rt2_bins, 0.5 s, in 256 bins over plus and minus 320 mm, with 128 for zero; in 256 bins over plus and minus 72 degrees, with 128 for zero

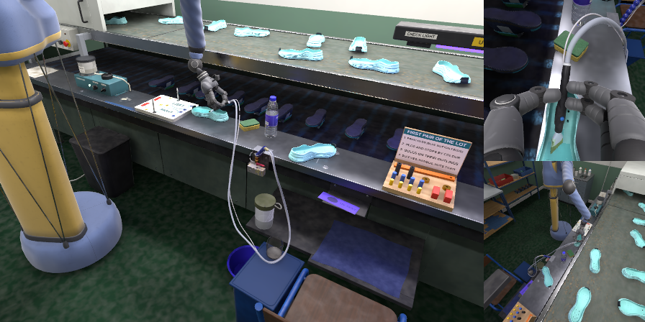R 254 -925 833, -25 -58 -77, -91 42 -3, 6, tips 0 -16 158, 15 12 159, -15 11 159. Base. Camera -1387 -1118 1562, 83 4 -55, 6 -100 1

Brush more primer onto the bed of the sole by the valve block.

0 136 145 128 128 128 128 255 128 128 128 128 128 128 128 128 128 128 128 128
